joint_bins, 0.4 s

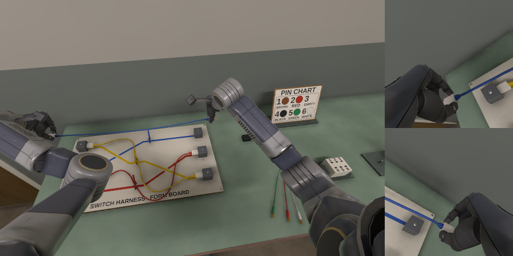R joints 29 51 -56 85 22 -81 35, 607 -161 121, 0 0 -100, 100 -6 0, 5, tips 16 32 124, 17 59 126, 6 45 62, -10 43 56, -22 42 51. L joints 3 60 58 67 -19 -80 -52, 606 442 120, 2 0 -100, -100 -4 -2, 5, tips 15 -33 124, 16 -60 125, 7 -45 63, -10 -43 56, -22 -41 51. Torso joints 582. Base. Head -9 49. Camera 112 -12 641, 65 -10 -75, -15 -99 0

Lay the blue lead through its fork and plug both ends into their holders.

129 128 128 127 128 129 127 0 128 128 128 128 128 128 128 128 128 128 128 128 128 128 128 128 128 128 128 128 128 128 0 129 128 129 128 128 128 128 128 128 128 128 128 128 128 128 128 128 128 128 128 128
